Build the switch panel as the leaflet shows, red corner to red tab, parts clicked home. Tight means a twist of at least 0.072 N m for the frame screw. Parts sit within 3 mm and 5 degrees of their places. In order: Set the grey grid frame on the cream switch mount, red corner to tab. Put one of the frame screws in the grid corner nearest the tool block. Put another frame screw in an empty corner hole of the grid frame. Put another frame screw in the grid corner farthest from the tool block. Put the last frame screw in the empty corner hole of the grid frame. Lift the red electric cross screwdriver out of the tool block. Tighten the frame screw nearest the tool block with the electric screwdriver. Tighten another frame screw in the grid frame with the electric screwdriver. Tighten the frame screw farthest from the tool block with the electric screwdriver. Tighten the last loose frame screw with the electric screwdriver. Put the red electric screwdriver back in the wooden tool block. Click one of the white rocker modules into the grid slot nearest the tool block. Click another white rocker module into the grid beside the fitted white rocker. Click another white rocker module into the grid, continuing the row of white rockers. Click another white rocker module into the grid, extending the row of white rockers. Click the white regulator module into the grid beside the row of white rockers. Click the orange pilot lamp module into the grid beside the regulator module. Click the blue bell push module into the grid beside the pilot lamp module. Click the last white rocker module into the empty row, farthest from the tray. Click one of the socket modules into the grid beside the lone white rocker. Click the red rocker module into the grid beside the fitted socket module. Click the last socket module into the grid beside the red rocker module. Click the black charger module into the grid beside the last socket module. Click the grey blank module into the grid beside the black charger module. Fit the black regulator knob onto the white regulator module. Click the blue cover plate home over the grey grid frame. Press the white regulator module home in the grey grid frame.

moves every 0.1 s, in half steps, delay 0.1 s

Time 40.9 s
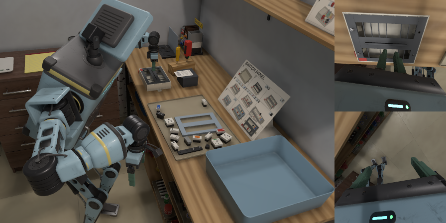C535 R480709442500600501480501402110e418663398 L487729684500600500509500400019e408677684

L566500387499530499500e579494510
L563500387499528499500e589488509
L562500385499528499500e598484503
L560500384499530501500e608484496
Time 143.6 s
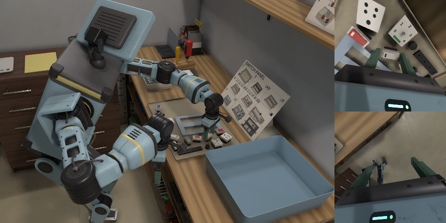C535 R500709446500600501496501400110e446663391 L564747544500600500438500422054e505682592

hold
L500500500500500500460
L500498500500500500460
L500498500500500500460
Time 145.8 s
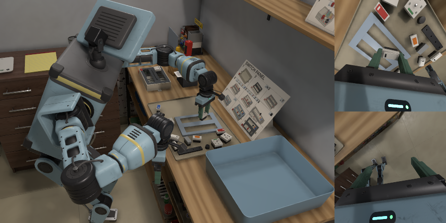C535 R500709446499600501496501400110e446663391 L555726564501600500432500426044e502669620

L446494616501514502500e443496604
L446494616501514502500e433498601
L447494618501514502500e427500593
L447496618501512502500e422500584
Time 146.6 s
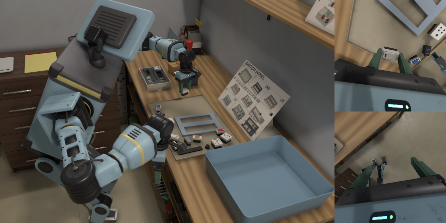C535 R500709446500600501496501400110e446663391 L531722616501600500419500441044e470668663

L447494618501512502500
L446492616501512502500
L446492616501512502500
L446492616502512499500
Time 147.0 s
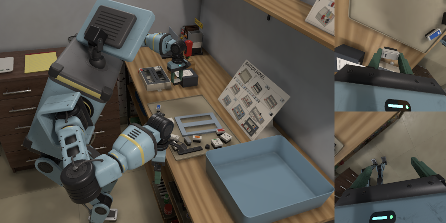C535 R500709446500600501496501400110e446663391 L520721642500600500414500449044e450669674

L446494616502514499500
L446494616501514502500
L446492616501512502500e437506507
L446496616501512502500e445508504
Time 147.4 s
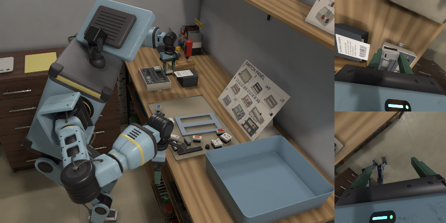C535 R500709446500600501496501400110e446663391 L508720668500600500409500459044e432670678

L447498614501512502500e453506503
Re502500499 L451508606500512500500e464506500
L456522592502510499500
L469538565
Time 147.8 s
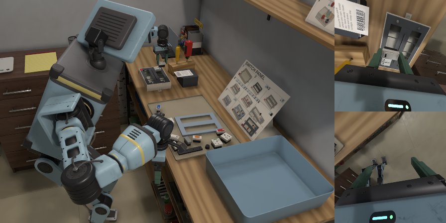C535 R500709446500600501496501400110e446664391 L497720693500600499406500467044e422671679

L483546536503502501500
L495542513
L499532503
L502518499
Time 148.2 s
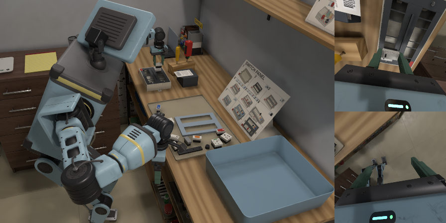C535 R500709446500600501496501400110e446664391 L493729702500600500405500469044e420671679

hold
hold
hold
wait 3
L500506500
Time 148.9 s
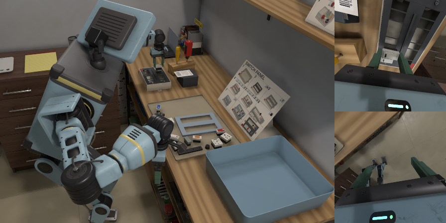C535 R500709446500600501496501400110e446664391 L493731702500600500405500469044e420671679

L501516502498500501500
L501522502
L501524502
L500524500
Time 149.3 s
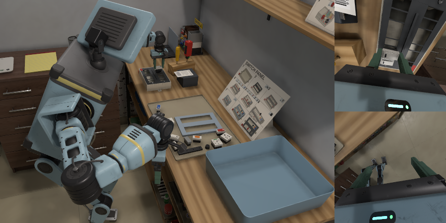C535 R500709446499600501496501400110e446664391 L493734703500600500405500469044e421672679

L500522500
L500520500
L500518500
L500514500
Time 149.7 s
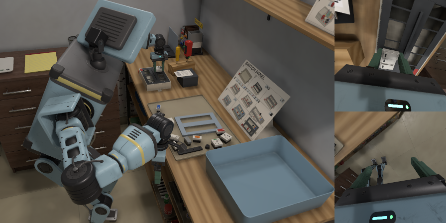C535 R500709446500600501496501400110e446664391 L493739703500600500405500469044e421672679

L500510500
L499506498
hold
hold
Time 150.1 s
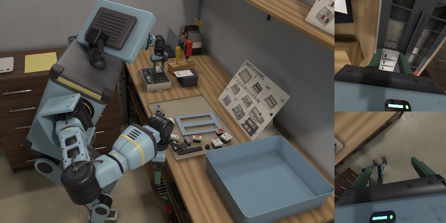C535 R500709446500600501496501400110e446664391 L493740703500600500405500469044e422672679

L499516498
L499526498
L499526498
L499524498
L499512498
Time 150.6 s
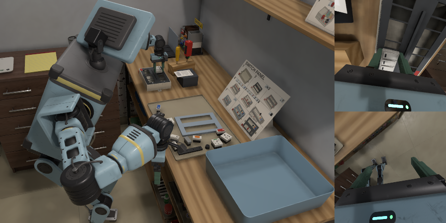C535 R499709446500600501496501400110e446664391 L493741703501600500405501469044e422672679

L499498498
L499496498
hold
hold
L501498497
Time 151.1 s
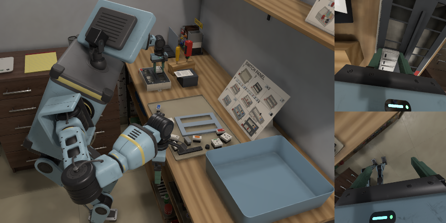C535 R500709446500600501496501400110e446664391 L493741703500600499405500469044e421672679

hold
hold
L499498498501502502510
L499498498501502502507
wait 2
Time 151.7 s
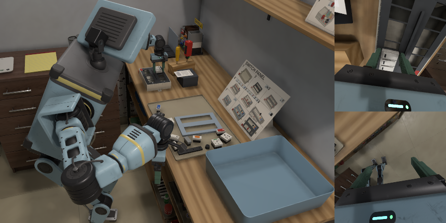C535 R500709446500600501496501400110e446664391 L493741703500600500405500470051e422672679

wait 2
L500488500
L502474499
L502460492500498500500
L504450481500496500503
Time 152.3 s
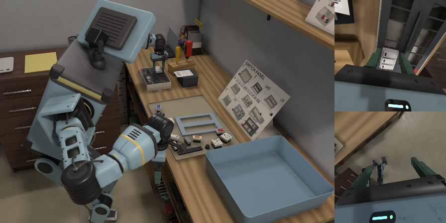C535 R500709446500600501496501400110e446664391 L493738702500600500405500470051e421671679

L508454451500490500500
L513464419500482500500
L517478394500472500500
L520490380499466498500
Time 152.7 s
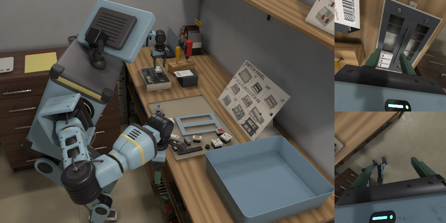C535 R500709446500600501496501400110e446664391 L495728692500600500407500462054e419671679

L520498376497464499500
L520502373497464499500
L520502373497464499500
L520502373497464499500
